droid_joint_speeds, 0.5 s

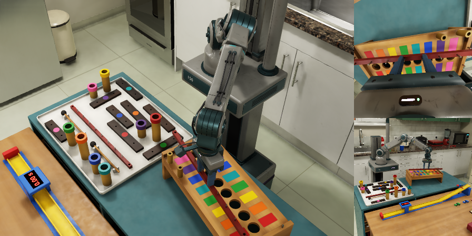R joints -52 50 -24 65 19 69 45, 552 414 216, 0 -2 -100, -26 -96 2, 51. Torso joints 550. Base. Camera 1129 943 1181, -48 -55 -68, -75 66 0

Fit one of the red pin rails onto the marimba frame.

[-0.01, 0.09, 0.02, -0.03, 0.01, -0.06, 0.03, 0.63, 0.000, 0.000, 0.000, 0.000]
